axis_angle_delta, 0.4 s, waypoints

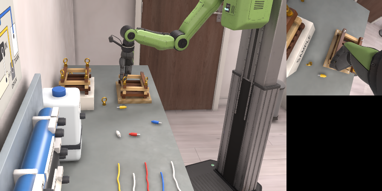R 596 -175 125, 31 49 -81, -40 -71 -58, 0, tips 20 40 125, 21 52 125, 5 52 123, -10 40 66. Base. Camera 1179 1281 784, -39 -81 -43, -91 42 5

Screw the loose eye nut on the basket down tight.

position: -0.6 0.2 -0.3; rotation: 0.06 -0.01 -1.00 21.7; thumb: 0.0 0.1 0.0; index: 0.0 -0.3 -0.1; middle: 0.0 0.7 0.4; ring: 0.0 0.0 0.0
base: 0.0 0.0 0.0
